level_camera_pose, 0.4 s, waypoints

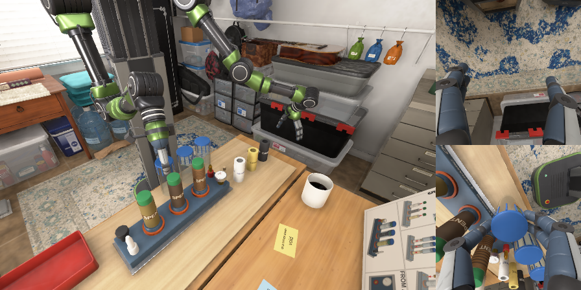R -169 410 465, 0 100 0, -38 0 93, 47, tips 0 -32 145, 12 32 147, -12 33 146. L 388 593 941, 0 100 0, -55 0 84, 126, tips 0 75 145, 12 -74 147, -12 -74 147. Base. Camera 1383, 0 59 81, 100 1 0
R458602366500600500462500593047t500500500i500500500m500500500 L597648485500600500445500584126t500500500i500500500m500500500 B500500500

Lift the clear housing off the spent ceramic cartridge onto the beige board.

R458603366500600500462500592054t500496500i500504500m500504500
